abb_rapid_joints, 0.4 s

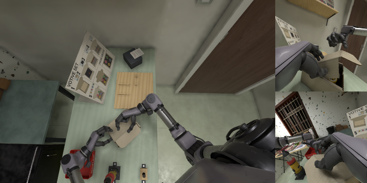R joints -10 -2 102 73 -86 -23, 305 -14 185, -48 75 -46, 77 61 19, 40, tips 15 19 124, 23 75 125, 5 74 125, -11 40 66, -27 38 59. L joints -4 8 78 92 -77 -53, 336 70 109, -29 -82 -50, -75 52 -41, 37, tips 15 -21 124, 23 -72 126, 5 -74 125, -11 -40 65, -27 -38 58. Torso joints 643. Base. Camera 205 -34 930, 29 -22 -93, -60 -80 0
T_ROB_R: MoveAbsJ [-9.7,-2.1,101.8,73.1,-86.2,-22.7], vmax, fine, tool0;
T_ROB_R: g_MoveTo 40.1;
T_ROB_R: Set_thumb [14.8,19.3,123.9];
T_ROB_R: Set_index [23.0,74.5,125.2];
T_ROB_R: Set_middle [5.0,74.2,125.1];
T_ROB_R: Set_ring [-11.3,39.8,66.1];
T_ROB_R: Set_little [-27.1,37.9,59.4];
T_ROB_L: MoveAbsJ [-3.5,7.6,78.1,92.2,-76.9,-53.4], vmax, fine, tool0;
T_ROB_L: g_MoveTo 36.7;
T_ROB_L: Set_thumb [14.8,-21.2,124.4];
T_ROB_L: Set_index [22.8,-72.4,125.7];
T_ROB_L: Set_middle [5.0,-73.5,125.1];
T_ROB_L: Set_ring [-11.4,-40.5,65.0];
T_ROB_L: Set_little [-27.1,-37.7,57.9];
Set_torso [642.9];
Set_base [0.0,0.0,0.0];

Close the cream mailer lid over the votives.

T_ROB_R: MoveAbsJ [-11.8,-4.2,99.1,71.2,-84.9,-27.0], vmax, fine, tool0;
T_ROB_R: g_MoveTo 40.4;
T_ROB_R: Set_thumb [14.8,19.0,123.9];
T_ROB_R: Set_index [22.7,74.6,125.2];
T_ROB_R: Set_middle [5.0,74.0,125.1];
T_ROB_R: Set_ring [-11.4,39.8,66.4];
T_ROB_R: Set_little [-27.1,37.8,59.5];
T_ROB_L: MoveAbsJ [-3.6,7.6,78.2,92.1,-76.8,-53.4], vmax, fine, tool0;
T_ROB_L: g_MoveTo 40.1;
T_ROB_L: Set_thumb [14.8,-19.2,124.4];
T_ROB_L: Set_index [22.8,-74.4,125.7];
T_ROB_L: Set_middle [5.0,-74.9,125.2];
T_ROB_L: Set_ring [-11.4,-40.5,65.6];
T_ROB_L: Set_little [-27.1,-37.7,59.4];
